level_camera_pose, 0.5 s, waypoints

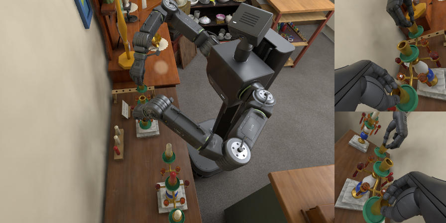R -134 680 668, -1 100 -1, -30 -1 -95, 10, tips 13 27 104, 20 50 104, 5 50 104, -8 34 55, -18 32 50. L -102 683 450, -1 100 1, 80 1 -60, 10, tips 12 -27 104, 20 -49 105, 5 -50 105, -8 -34 56, -18 -33 50. Base. Camera 951, 0 81 58, 100 0 0
R467670417499600499470499405010t500500500i500500500m500500500r500500500l500500500 L475671363499600501580501440010t500500500i500500500m500500500r500500500l500500500 B500500500

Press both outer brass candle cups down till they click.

R466672417500600500470500405000t501514496i499497499m500496498r500500497l501500498 L474674362500600500580500440010t502497500i501496502m500499501r500500501
